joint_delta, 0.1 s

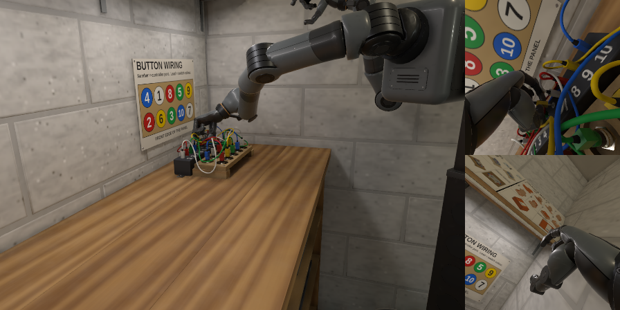R joints 46 -1 -23 128 4 -75 18, 531 60 1402, 68 46 -57, 47 33 82, 43, tips 17 6 119, 27 87 120, 6 44 75, -13 40 67. L joints 62 52 -88 70 33 -75 79, 682 420 937, -17 48 -86, -83 -54 -14, 0, tips 12 -37 107, 25 -57 111, 6 -45 64, -14 -43 56. Torso joints 743. Base. Camera -442 959 1226, 82 -50 -27, -53 -85 -2

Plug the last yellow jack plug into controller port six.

R499501502499502502499501t500500500i500500499m500500500r500500500 L507487474496488495521500t508487493i499516489m500500499r500500500 B500500500
